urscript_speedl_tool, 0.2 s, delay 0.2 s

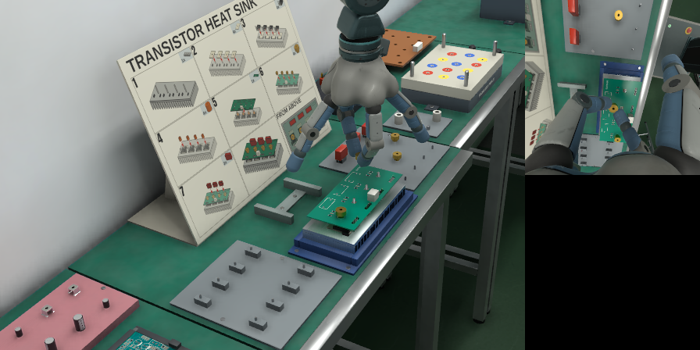R 113 556 979, 0 100 1, 31 1 -95, 11, tips 0 -15 157, 107 0 150, 0 16 157, -107 0 151. Camera 659, -3 51 86, 100 6 0

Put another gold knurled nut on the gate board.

speedl(in_tool([-0.053, 0.075, 0.039, -0.03, 0.00, -0.21]), a=5)
rq_move(255)
set_thumb([0.000, 0.000, 0.000])
set_index([0.000, 0.000, 0.000])
set_middle([0.000, 0.000, 0.000])
set_ring([0.000, 0.000, 0.000])
